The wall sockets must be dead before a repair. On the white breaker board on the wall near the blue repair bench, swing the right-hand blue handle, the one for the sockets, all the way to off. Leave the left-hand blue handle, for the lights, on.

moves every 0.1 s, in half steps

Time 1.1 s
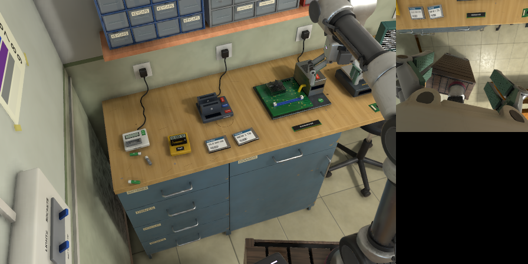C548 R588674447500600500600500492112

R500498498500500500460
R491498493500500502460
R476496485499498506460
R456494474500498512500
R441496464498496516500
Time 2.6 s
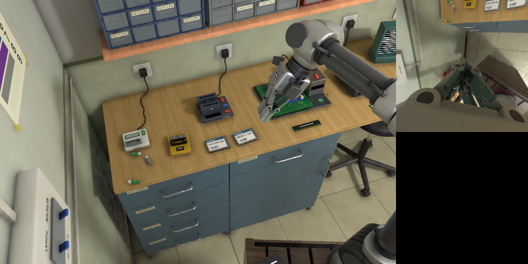C548 R530673415449585490586552502000

R397492439496494531500
R397494439496494531500
R395494440496494531500
R397492439496494531500
R397492439496494531500
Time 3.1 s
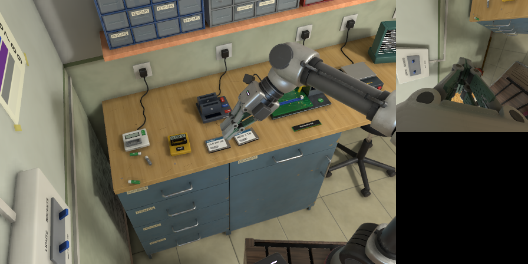C548 R504672400430569484570572504000

R397492439496494533500
R397494439496494531500
R399494439494494531500
R399494439494494531500
R397494441496496531500
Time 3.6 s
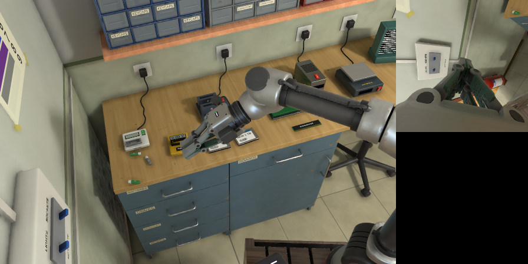C548 R477671385415548477548587504000

R397492439496496531500
R399494439496494531500
R399494441496494531500
R399494441496494531500
R399494439498494531500
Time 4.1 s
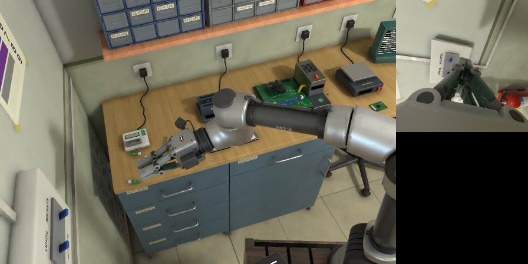C548 R450670370407523471524597502000

R399494439498494531500
R406496444496494527500
R419496453495494525500
R438494462499496520500
R454494472500496516500
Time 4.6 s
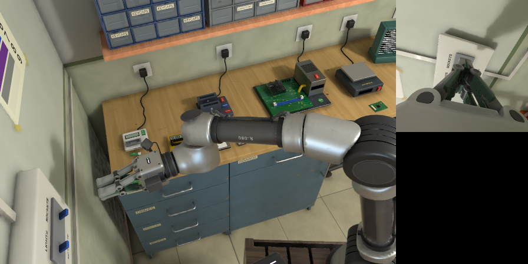C548 R429669358406503467503600501000

R473496481499498510500
R489498491
hold
hold
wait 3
R503494495
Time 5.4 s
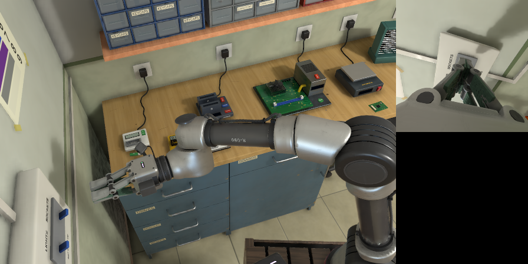C548 R427669357406500467500600500000

hold
hold
hold
R493492491500498500500
R482488484
R471486478500498500500
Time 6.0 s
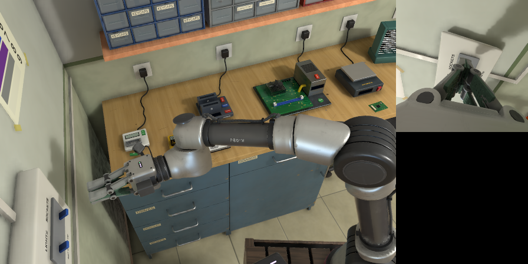C548 R425668356406500466500600500000

R465484477500498500500
R463480477500496500500
R465482477
R471484478500498502500
R476488483500498502500
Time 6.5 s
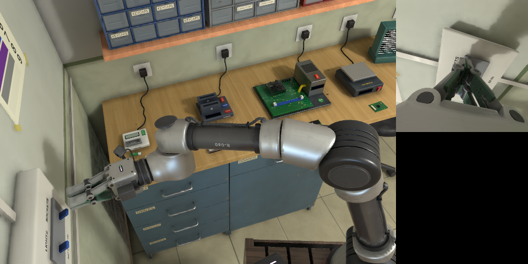C548 R415664351407500463500600500000

R480494487
R483504490
R487512492500500500500
R493518495
R499522496
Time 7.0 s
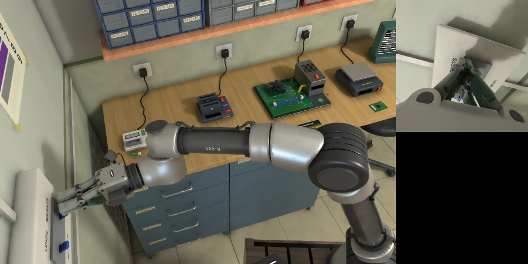C548 R411666349407500463500600500000

R502524498
R504530497
R502534498
hold
hold
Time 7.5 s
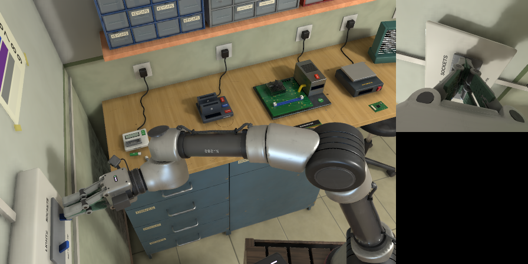C548 R411672349407500463500600499000

R501496496
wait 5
R504496497
hold
hold
hold
R516496502
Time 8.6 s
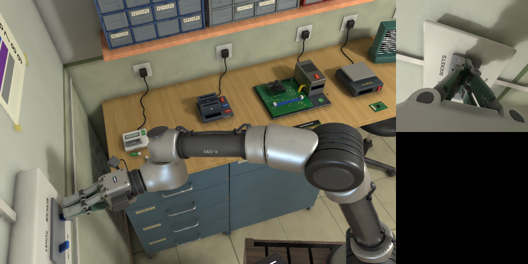C548 R411672349407500463500600500000

R531496506
R548496514
R559498518500500500540
R570496525500500500540
R576496528500498500540
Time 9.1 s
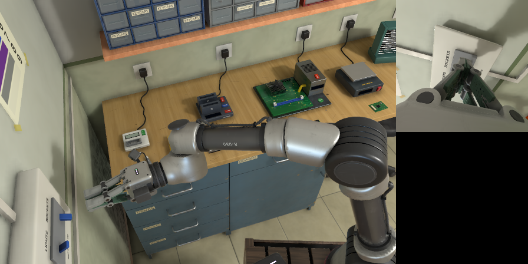C548 R425672354407499463500600500000

R574496526500498500540
R566498523500500500540
R551498515502500498540
R538498511502500498540
R521496503500500500540
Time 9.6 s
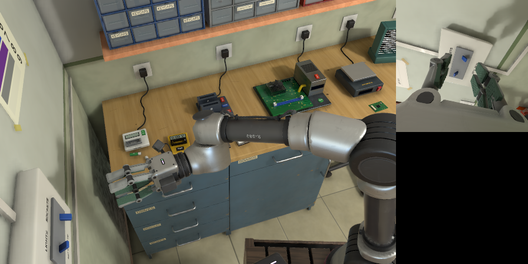C548 R438672359407500463500600500055

R508498501500500500540
R500498498500500500532
hold
R501496496
hold
hold
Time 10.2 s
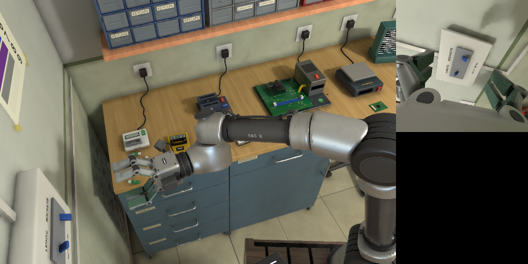C548 R439672360407500463500600500111

R499498496
hold
hold
hold
hold
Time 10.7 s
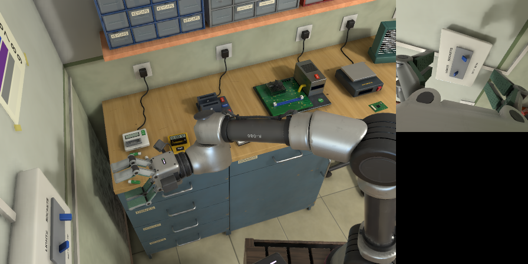C548 R439672360407500463500600500111

hold
hold
hold
hold
hold
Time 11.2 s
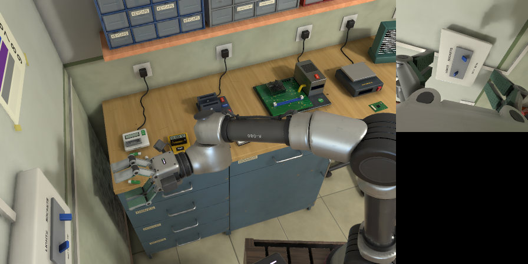C548 R439672360407500463500600500111

done
